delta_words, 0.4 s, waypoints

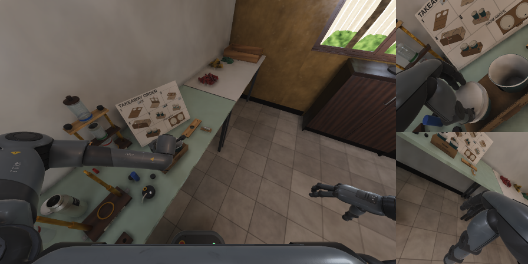R 493 551 122, -1 100 2, -64 -2 77, 92, tips 17 -7 124, 29 101 124, 6 101 124, -13 40 67. L -193 607 386, -2 100 2, 74 3 -67, 52, tips 17 -13 124, 27 -81 125, 6 -81 124, -13 -40 66. Base. Head 0 49. Camera 1528, 0 75 66, 100 0 0

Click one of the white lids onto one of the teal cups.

R right 0 tipaway 0t500499500i500500500m500500500r500500499 L down 13 cw 1 open 1t500500500i500500500m500500500r500500500 B500500500
